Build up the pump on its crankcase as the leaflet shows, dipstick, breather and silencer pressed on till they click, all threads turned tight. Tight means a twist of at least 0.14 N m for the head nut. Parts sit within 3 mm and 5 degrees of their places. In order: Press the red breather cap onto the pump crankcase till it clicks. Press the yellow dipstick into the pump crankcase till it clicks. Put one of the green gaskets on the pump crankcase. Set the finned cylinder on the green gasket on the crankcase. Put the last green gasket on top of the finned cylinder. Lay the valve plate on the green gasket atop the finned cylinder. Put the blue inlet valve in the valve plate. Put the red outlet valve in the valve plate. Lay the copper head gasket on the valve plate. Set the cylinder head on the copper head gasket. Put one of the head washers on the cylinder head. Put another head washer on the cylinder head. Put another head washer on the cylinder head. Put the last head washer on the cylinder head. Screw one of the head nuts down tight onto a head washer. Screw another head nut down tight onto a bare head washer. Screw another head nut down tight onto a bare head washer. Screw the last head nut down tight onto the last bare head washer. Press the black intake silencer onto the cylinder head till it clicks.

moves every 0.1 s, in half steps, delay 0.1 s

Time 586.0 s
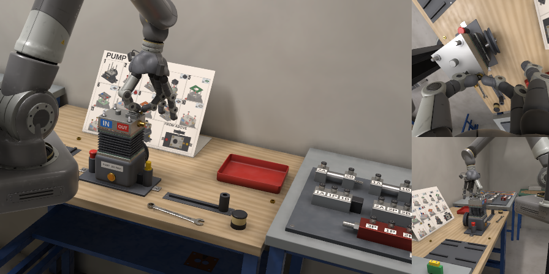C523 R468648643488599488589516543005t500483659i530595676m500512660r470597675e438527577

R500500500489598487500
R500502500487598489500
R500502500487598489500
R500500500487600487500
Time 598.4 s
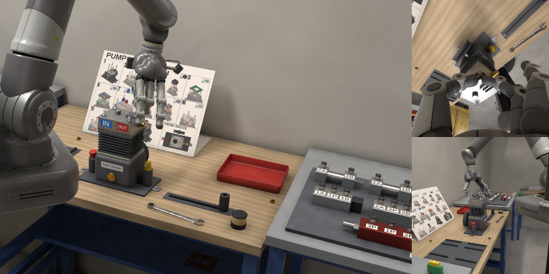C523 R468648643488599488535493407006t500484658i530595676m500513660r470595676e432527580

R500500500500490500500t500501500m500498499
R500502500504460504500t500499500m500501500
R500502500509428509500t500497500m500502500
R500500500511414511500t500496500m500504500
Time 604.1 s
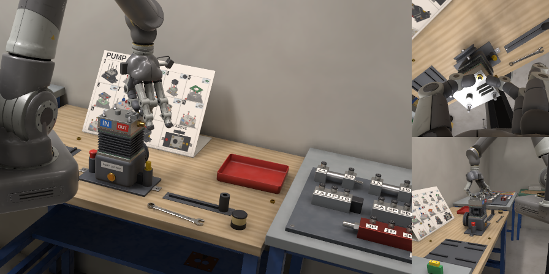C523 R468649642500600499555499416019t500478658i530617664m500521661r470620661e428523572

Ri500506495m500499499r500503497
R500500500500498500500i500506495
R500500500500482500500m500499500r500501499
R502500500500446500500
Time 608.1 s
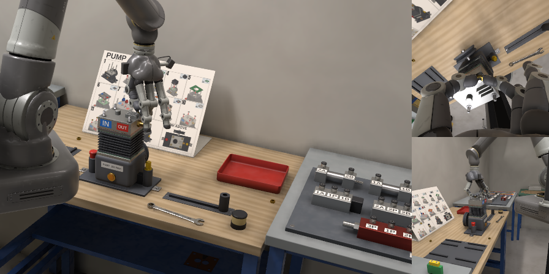C523 R468649642500600499555499416012t500482657i530599675m500517662r470595676e428523572

Ri500511494m500505499r500513493
Ri500518488m500502498r500519489
Ri500517488m500500498r500520488
Ri500514489m500499499r500517488
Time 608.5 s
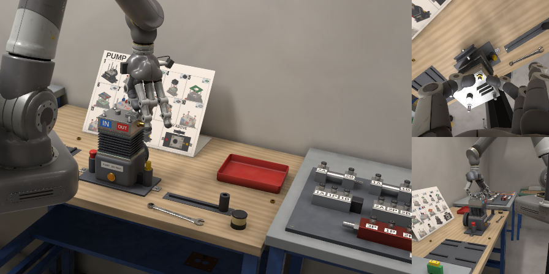C523 R468649642500600499555499416020t500478657i530614666m500521661r470612667e428523572

Ri500510492r500511491
Rr500507494
Ri500503497r500504497
hold
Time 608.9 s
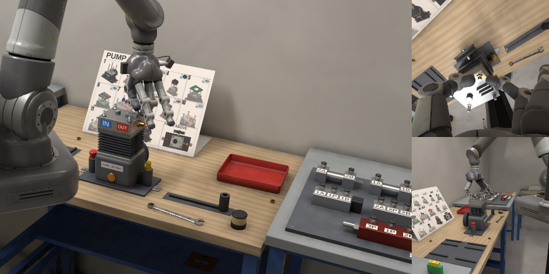C523 R468649642500600499555499416020t500478657i530623658m500521661r470624657e428523572

Ri500501499m500499500
R500500500500496500500i500501499
R500500500500486500500
R500500500500464500500
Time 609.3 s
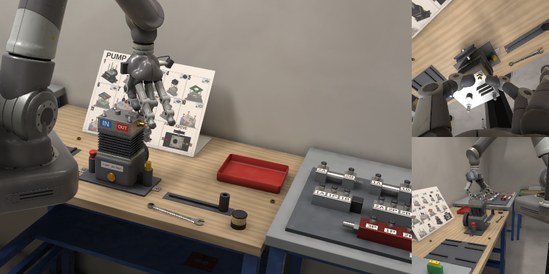C523 R468649642500600499559499419019t500478657i530624657m500520660r470625657e428523572

R502502500500454500500
R502506500500472500500
R500510500
hold
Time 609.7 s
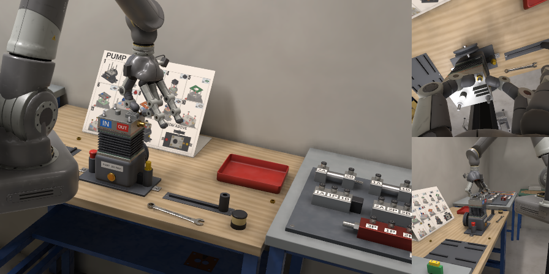C523 R468650643500600499575499433019t500478657i530624657m500520660r470624657e429524572

R500504498t500500501
hold
Rt500501501
R500504500500500500500
hold
Rt500504500m500495500
R500504498
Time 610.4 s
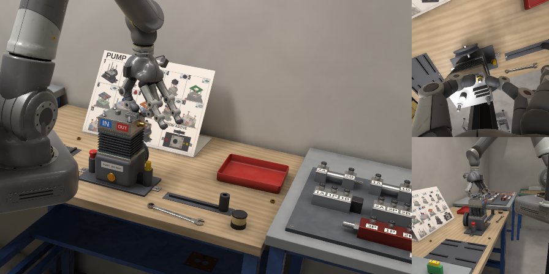C523 R468650643500600500575500434016t500479657i530624657m500519660r470624657e429524572

Rt500504500m500495500
Rt500503501m500495501
Rt500499500m500497499
Rt500508495i500497503m500484490r500497502
Rt500516489i500494505m500473480r500494505
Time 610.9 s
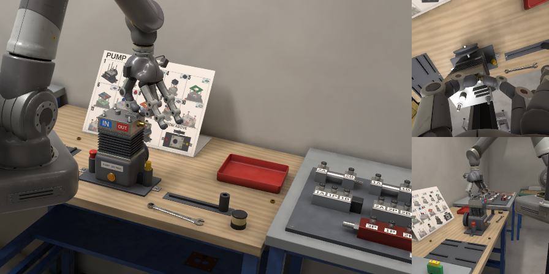C523 R468650642500600500575499434009t500482657i530624657m500514660r470623658e429524572

Rt500520487i500493506m500468475r500493506
R500500500500506500500i500492506r500492506
R500494500500520500500t500522486i500492506m500466474r500492506
R500490500500530500500i500492505r500492506
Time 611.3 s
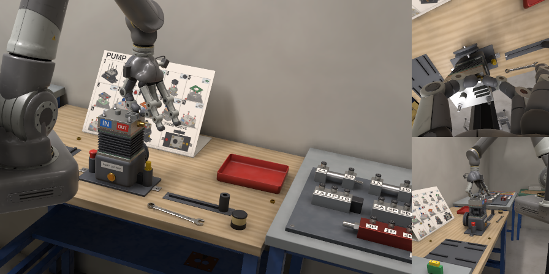C523 R468650642500600500570499429008t500483657i530615665m500514660r470614666e429523572

R498490500500534500500i500492505m500466473r500492505
R500490500500528500500i500492505r500492505
R500492500500516500500i500492505m500466472
Rt500521484i500492505r500494503
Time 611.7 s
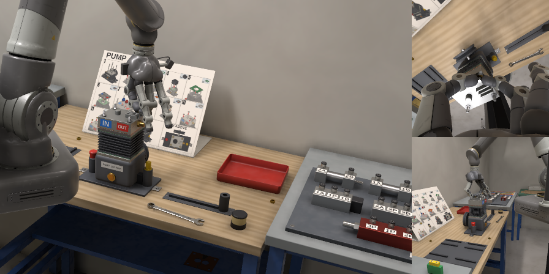C523 R468649642500600499555499417006t500483658i530605671m500513660r470605672e428523572

Ri500491504
Ri500492504r500495502
Rt500514491i500498501m500478485r500499501
Rt500502499i500504498m500496498r500502499
